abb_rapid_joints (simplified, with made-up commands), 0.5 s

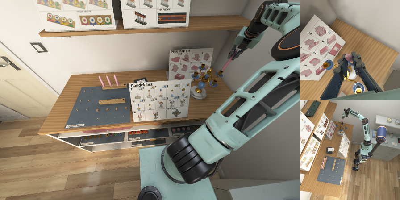R joints 66 41 42 64 -32 56 16, 557 -488 364, 36 -30 -88, -68 -74 -3, 15. Torso joints 438. Base. Head -7 53. Camera -6 127 716, 60 -7 -80, -11 -99 0
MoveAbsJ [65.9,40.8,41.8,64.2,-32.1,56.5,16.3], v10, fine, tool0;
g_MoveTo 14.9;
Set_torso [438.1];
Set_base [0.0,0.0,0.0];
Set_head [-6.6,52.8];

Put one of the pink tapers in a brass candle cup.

MoveAbsJ [66.2,41.1,41.0,67.2,-32.4,52.8,17.2], v50, fine, tool0;
g_MoveTo 7.9;
